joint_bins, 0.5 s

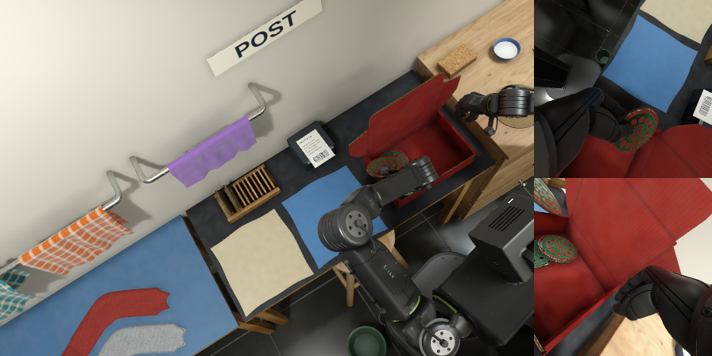R joints 84 100 -86 137 66 -57 40, 395 -346 152, 0 0 -100, 100 9 0, 4, tips 13 31 105, 18 47 105, 3 48 106, -11 48 102, -23 50 92. L joints 118 1 -115 111 -90 67 73, 440 -65 152, 75 -30 -59, 42 -49 77, 1, tips 13 -32 104, 17 -46 106, 4 -44 105, -10 -42 102, -23 -41 92. Torso joints 656. Base. Camera 138 340 1502, 38 -10 -92, -67 -72 -19

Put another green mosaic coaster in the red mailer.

128 128 128 128 127 128 128 12 128 128 128 128 128 128 128 128 128 128 128 128 128 128 128 81 125 145 113 82 132 161 0 128 128 128 128 128 128 128 128 128 128 128 128 128 128 128 129 128 128 128
